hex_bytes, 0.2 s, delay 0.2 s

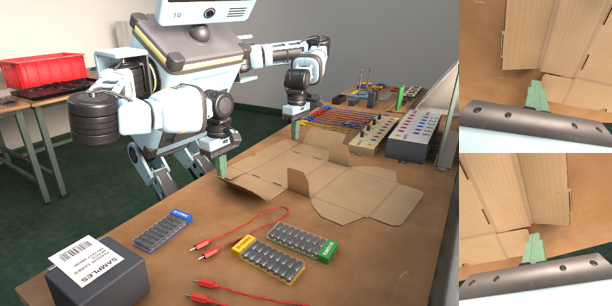R -43 419 810, 1 100 0, -69 0 -73, 0. L 223 419 1089, -2 100 -2, -69 -3 -72, 0. Base. Camera 445, -2 40 92, 100 5 0

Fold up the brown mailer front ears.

7F87AB81880C80B7FEFFB80585D81C800800800FFF800800800
